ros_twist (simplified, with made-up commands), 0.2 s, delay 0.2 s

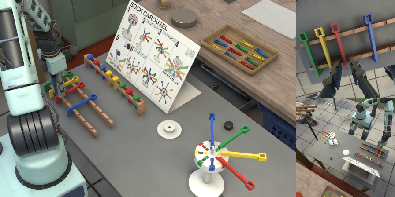R 256 418 69, 0 -1 -100, 7 -100 1, 24. Base. Camera -121 -688 1152, 41 57 -71, 82 -58 0

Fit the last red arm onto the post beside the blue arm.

twist: {linear: {x: 0.004, y: -0.002, z: -0.022}, angular: {x: 0.00, y: 0.00, z: 0.00}}
gripper: {position: 0.024}
cmd_vel: {linear: {x: 0.000, y: 0.000}, angular: {z: 0.00}}
